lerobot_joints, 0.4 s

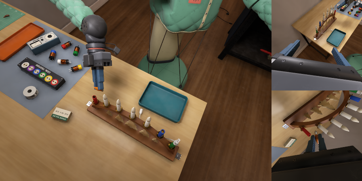R joints 103 105 -98 134 -123 53 -90, 596 -576 164, 80 -5 -60, 48 66 58, 12. L joints 74 23 -44 97 93 -81 142, 803 -61 335, 8 -78 -62, -95 13 -28, 110. Torso joints 524. Camera 916 -524 680, -48 14 -87, 17 98 7
{"right_j1.pos": 103.3, "right_j2.pos": 104.7, "right_j3.pos": -98.4, "right_j4.pos": 134.0, "right_j5.pos": -123.4, "right_j6.pos": 52.6, "right_j7.pos": -89.6, "right_grip.pos": 11, "left_j1.pos": 73.8, "left_j2.pos": 23.3, "left_j3.pos": -44.0, "left_j4.pos": 96.7, "left_j5.pos": 93.2, "left_j6.pos": -80.7, "left_j7.pos": 141.9, "left_grip.pos": 100, "t1.pos": 524.0}

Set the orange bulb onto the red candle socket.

{"right_j1.pos": 99.7, "right_j2.pos": 106.4, "right_j3.pos": -97.1, "right_j4.pos": 134.4, "right_j5.pos": -137.4, "right_j6.pos": 45.3, "right_j7.pos": -113.4, "right_grip.pos": 8, "left_j1.pos": 74.1, "left_j2.pos": 23.2, "left_j3.pos": -44.0, "left_j4.pos": 96.5, "left_j5.pos": 93.3, "left_j6.pos": -80.8, "left_j7.pos": 142.0, "left_grip.pos": 100, "t1.pos": 521.1}
